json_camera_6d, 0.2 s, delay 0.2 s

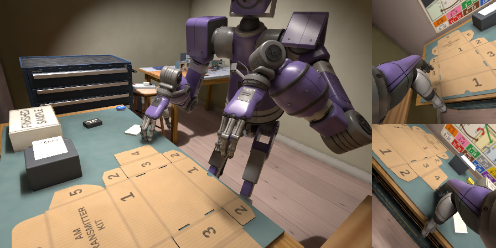R -104 32 852, 2 87 49, -60 40 -69, 96, tips 15 -12 123, 21 106 124, 4 106 125, -13 107 122. L 115 42 548, -5 91 41, 60 -30 74, 96, tips 15 12 123, 21 -106 124, 4 -106 125, -12 -107 122. Base. Camera 419, 5 -91 -41
{"right": {"position": [-0.104, 0.032, 0.852], "rotation": [0.799, 0.279, -0.532, -0.601, 0.398, -0.694], "gripper": 0.096, "thumb": [0.015, -0.012, 0.123], "index": [0.021, 0.106, 0.124], "middle": [0.004, 0.106, 0.125], "ring": [-0.013, 0.107, 0.122]}, "left": {"position": [0.115, 0.042, 0.548], "rotation": [-0.800, -0.283, 0.530, 0.598, -0.304, 0.741], "gripper": 0.096, "thumb": [0.015, 0.012, 0.123], "index": [0.021, -0.106, 0.124], "middle": [0.004, -0.106, 0.125], "ring": [-0.012, -0.107, 0.122]}, "base": [0.000, 0.000, 0.000]}

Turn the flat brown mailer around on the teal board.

{"right": {"position": [-0.141, 0.053, 0.778], "rotation": [0.860, 0.234, -0.454, -0.510, 0.348, -0.787], "gripper": 0.078, "thumb": [0.015, 0.002, 0.124], "index": [0.021, 0.092, 0.125], "middle": [0.004, 0.092, 0.125], "ring": [-0.013, 0.092, 0.122]}, "left": {"position": [0.067, 0.084, 0.495], "rotation": [-0.799, -0.283, 0.530, 0.586, -0.171, 0.792], "gripper": 0.078, "thumb": [0.015, -0.002, 0.124], "index": [0.021, -0.092, 0.125], "middle": [0.004, -0.092, 0.125], "ring": [-0.012, -0.093, 0.122]}, "base": [0.000, 0.000, 0.000]}
